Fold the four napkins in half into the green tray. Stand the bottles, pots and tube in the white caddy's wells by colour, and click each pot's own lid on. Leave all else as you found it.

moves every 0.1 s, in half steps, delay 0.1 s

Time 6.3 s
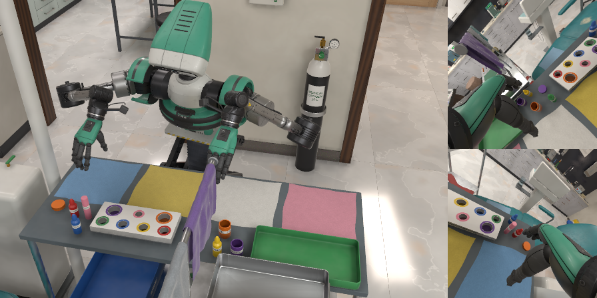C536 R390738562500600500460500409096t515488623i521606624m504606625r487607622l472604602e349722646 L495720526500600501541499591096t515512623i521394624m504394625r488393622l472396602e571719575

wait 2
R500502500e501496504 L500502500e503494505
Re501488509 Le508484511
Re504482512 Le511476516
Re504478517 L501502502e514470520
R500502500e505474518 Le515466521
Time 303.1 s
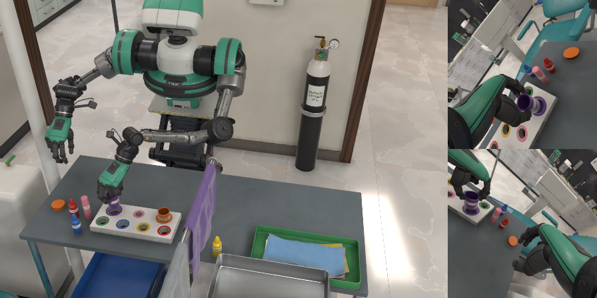C536 R363739568500600500479500402040t515519625i524574625m506575625r490540566l479539559e341727664 L407756533500600500566500575032t515478624i524430625m507432625r490458556l478458551e495728591

L500518500
hold
hold
hold
L502500499
hold
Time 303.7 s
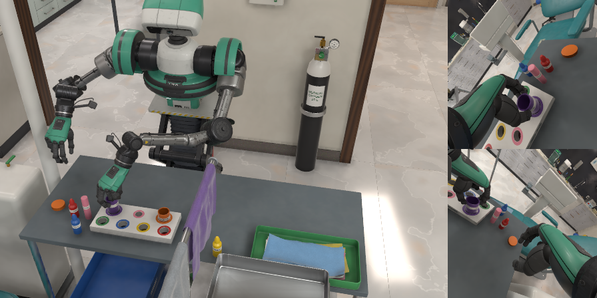C536 R363739568500600500479500402040t515519625i524574625m506575625r490540566l479539559e341727664 L406759533500600500567500574032t515478624i524430625m507432625r490458556l478458551e494730592

L503502500
L503504500
L500504500
L500504500
L500504500
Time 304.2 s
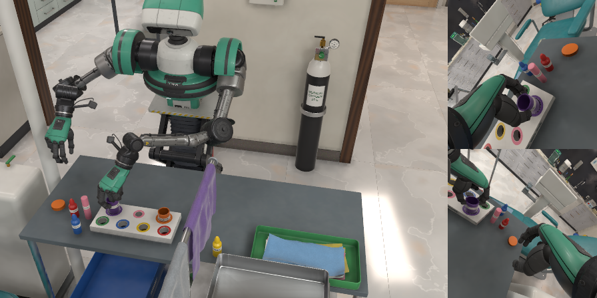C536 R363739568500600500479500402040t515519625i524574625m506575625r490540566l479539559e341727664 L406760533500600500567500574032t515478624i524430625m507432625r490458556l478458551e495730592

L500504500
L500504500
hold
L501502502
hold
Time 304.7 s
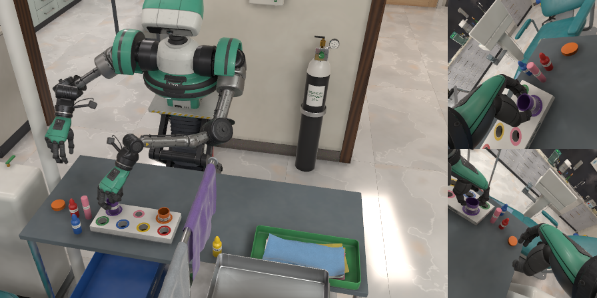C536 R363739568500600500479500402040t515519625i524574625m506575625r490540566l479539559e341727664 L406762533500600500567500574032t515478624i524430625m507432625r490458556l478458551e495730592

L500500500
hold
L500500500
L500506500
L500512500
L500514500
L501514502
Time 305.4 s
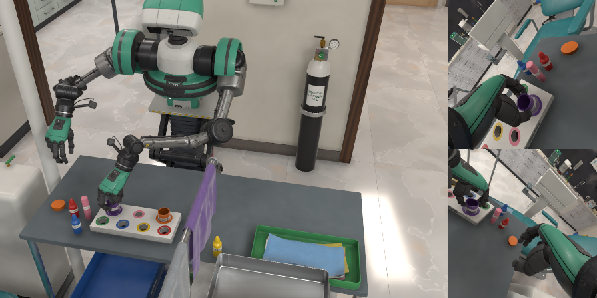C536 R363739568500600500479500402040t515519625i524574625m506575625r490540566l479539559e341727664 L406763533500600500567500574032t515478624i524430625m507432625r490458556l478458551e495731592

L501512502
L500510500
L500506500
hold
L501502502
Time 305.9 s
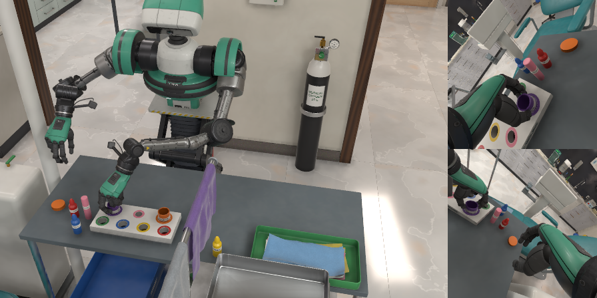C536 R363739568500600500479500402040t515519625i524574625m506575625r490540566l479539559e341727664 L406766533500600500567500574032t515478624i524430625m507432625r490458556l478458551e495732593

hold
L500502500
hold
Lt502488498i499506499m499504499
Lt501496500i500502500m500501500
Lt500501500i500499500m500499500
Lt500501500i500499500
Lt500502500i500498500m500498500
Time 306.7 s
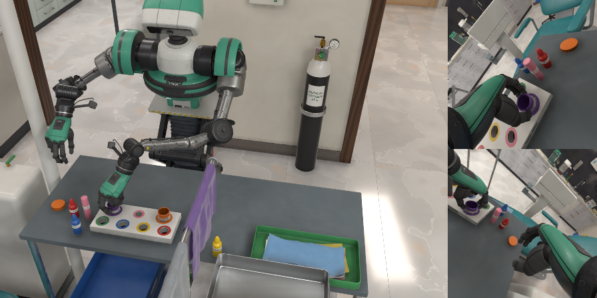C536 R363739568500600500479500402040t515519625i524574625m506575625r490540566l479539559e341727664 L406766533500600500567500574035t515480624i524429626m506431625r490458556l478458551e495732593

Lt500502500i500498500m500497500
Lt500505500i500494500m500493500r500501501l500501501
Lt500503500r501503503l500500503
Lm500496500r500501506l500501504
Lm500498500r500501504l501503504
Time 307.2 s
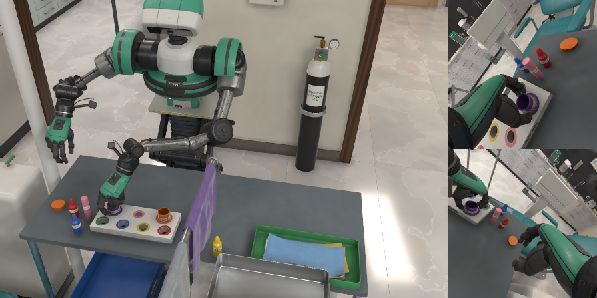C536 R363739568500600500479500402040t515519625i524574625m506575625r490540566l479539559e341727664 L406766533500600500567500574046t514484624i524423626m506424625r490460559l478459553e495732593

L500498500r500500503l501502504
L500490500r500500502l501501504
L500480500r500500502l500500502
L501468502r500500502l500500502
L501462502r500500502
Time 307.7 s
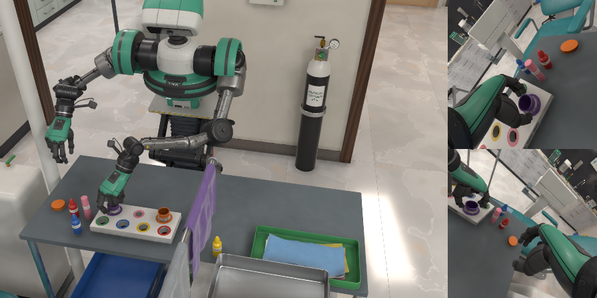C536 R363739568500600500479500402040t515519625i524574625m506575625r490540566l479539559e341727664 L406764533500600500567500574047t514484624i524423626m506423625r490460564l478461559e495731593

L500472500r500500502
hold
hold
hold
L510488498500498500500
L520476493
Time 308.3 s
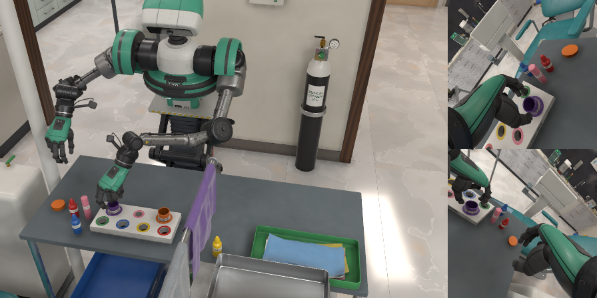C536 R363740568500600500479500402040t515519625i524574625m506575625r490540566l479539559e341727664 L406759533500600500567500574047t514484624i524423626m506423625r490460566l478461560e495730592

L528470490500496500500
L530472491500496500500t501499500
L537476486500494500500
L540482484500494500500i500501500
L548486481500492500500t500499500m500501500
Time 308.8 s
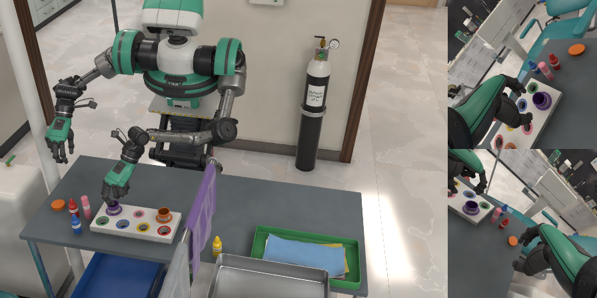C536 R363739568500600500479500402040t515519625i524574625m506575625r490540566l479539559e341727664 L413753530500600500564500577046t515484624i524422626m506423625r490460566l478461560e499729590

L554488479500492500500m500500501
L560486475500490500500m500501500e540496494
L567488473500490500500i500501500
L570490471500490500500t500499500m500501500
L573494468502488499500m500501500
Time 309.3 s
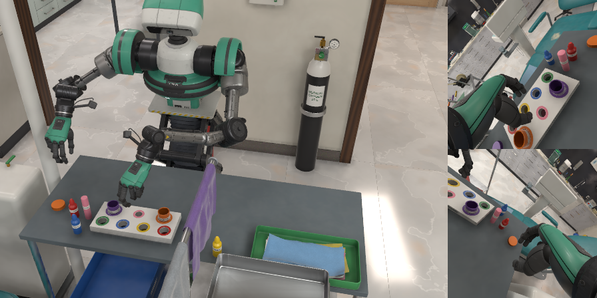C536 R363739568500600500479500402040t515519625i524574625m506575625r490540566l479539559e341727664 L428749524499600500558501582044t515483624i524424626m506424625r490460566l478461560e509729589

L575494467502488499500
L575496467500488500500
L575498467500488500500
L575498464500488500500
L574498463500488500500
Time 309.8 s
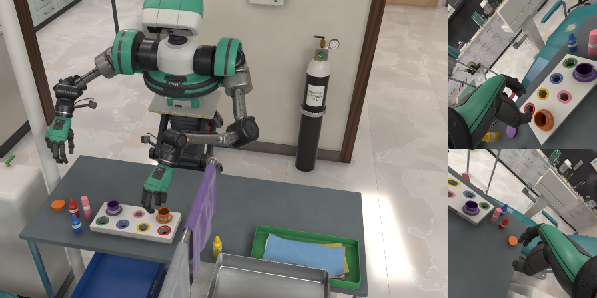C536 R363740568500600500479500402040t515519625i524574625m506575625r490540566l479539559e341727664 L446748517499600500549500587043t515482624i524424626m506424625r490460566l478461560e519729590

L573500461499488498500
L572500460499488498500
L572500460500486500500
L570498461500486500500
L566498461500488500500
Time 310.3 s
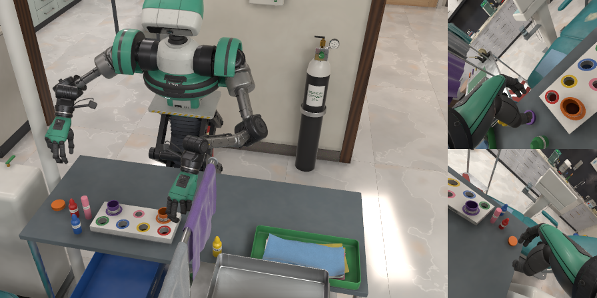C536 R363739568500600500479500402040t515519625i524574625m506575625r490540566l479539559e341727664 L467748505500600500538500592043t515482624i524424626m506424625r490460566l478461560e527727590

L564498462500488500500
L564500465500488500500
L565506464499486498500
L564508465499486498500e518486497
L555512471500488500500
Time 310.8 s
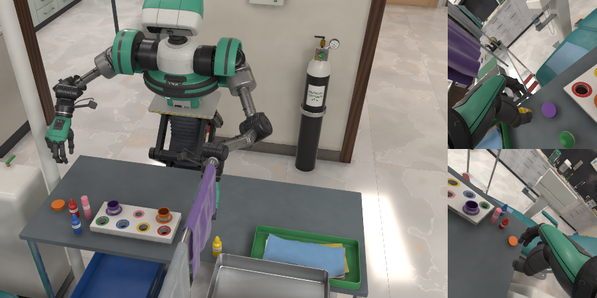C536 R363739568500600500479500402040t515519625i524574625m506575625r490540566l479539559e341727664 L484749496500600500527500596043t515482624i524424626m506424625r490460566l478461560e531725590

L544514476500492500500
L530520484
L519524492499498498500
L510532498
L506534498
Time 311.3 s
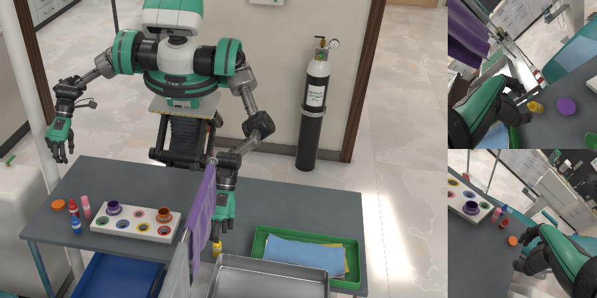C536 R363739568500600500479500402040t515519625i524574625m506575625r490540566l479539559e341727664 L494753490500600500521500598043t515482624i524424626m506424625r490460566l478461560e533723589

L502524499
hold
hold
hold
L501504502
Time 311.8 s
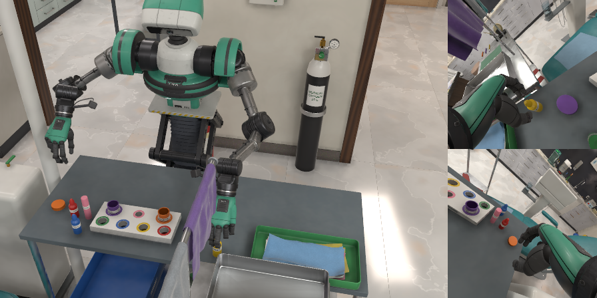C536 R363739568500600500479500402040t515519625i524574625m506575625r490540566l479539559e341727664 L495758490500600500521500598043t515482624i524424626m506424625r490460566l478461560e533725590

L500510500
L500520500
L498526501
L501530502
L500526500
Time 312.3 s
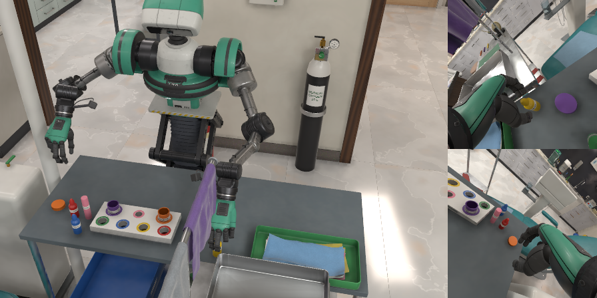C536 R363739568500600500479500402040t515519625i524574625m506575625r490540566l479539559e341727664 L495763490500600500521500598043t515482624i524424626m506424625r490460566l478461560e532726591

L500522500
L500516500
hold
hold
Lt500497500i500504500m500503500
